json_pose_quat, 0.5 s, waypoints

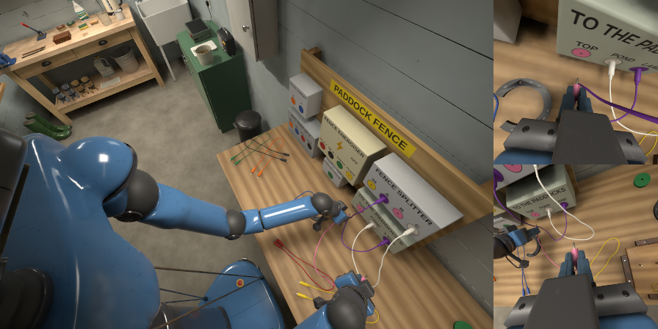R 503 -143 239, 53 14 -83, -1 -98 -18, 11. L 655 69 78, 50 -16 -85, -1 -98 18, 11. Base. Camera 277 -117 1024, 12 55 -83, 89 -42 -15
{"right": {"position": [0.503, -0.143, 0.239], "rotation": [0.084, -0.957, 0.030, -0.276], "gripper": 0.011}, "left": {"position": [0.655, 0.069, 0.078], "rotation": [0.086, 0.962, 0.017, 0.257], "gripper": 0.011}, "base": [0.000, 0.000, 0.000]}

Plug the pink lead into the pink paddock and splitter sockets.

{"right": {"gripper": 0.000}, "left": {"position": [0.681, 0.070, 0.076], "gripper": 0.000}}
